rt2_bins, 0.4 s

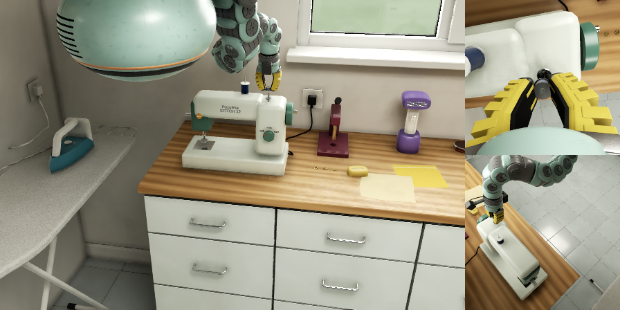R 555 246 318, 10 11 -99, 71 -71 -1, 15. Camera -423 -1009 866, 49 74 -46, 83 -55 -1

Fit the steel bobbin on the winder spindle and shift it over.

0 128 128 121 128 128 128 222
